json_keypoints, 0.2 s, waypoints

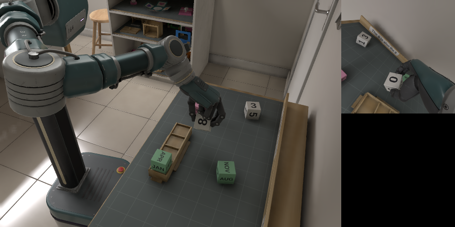R 570 -174 123, 4 -8 -100, 99 -9 5, 39, tips 15 17 124, 24 71 125, 6 71 125, -11 43 56, -22 42 51. Base. Camera 606 -775 658, -17 74 -66, 97 23 1
{"arm": {"points": [565.4, -164.9, 243.0, 541.2, -171.9, 122.0, 599.7, -177.1, 124.9], "thumb": [15.1, 17.0, 124.5], "index": [23.7, 70.8, 125.5], "middle": [5.9, 70.8, 125.2], "ring": [-10.6, 42.6, 56.0], "little": [-22.0, 41.9, 51.0]}, "base": [0.0, 0.0, 0.000]}

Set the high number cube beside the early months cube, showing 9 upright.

{"arm": {"points": [539.2, -150.7, 232.1, 518.6, -193.8, 119.9, 562.3, -198.7, 122.4], "thumb": [16.7, 36.1, 121.3], "index": [22.8, 61.9, 123.4], "middle": [5.5, 62.0, 122.3], "ring": [-10.8, 42.8, 55.6], "little": [-21.2, 41.1, 51.7]}, "base": [0.0, -0.1, 0.000]}
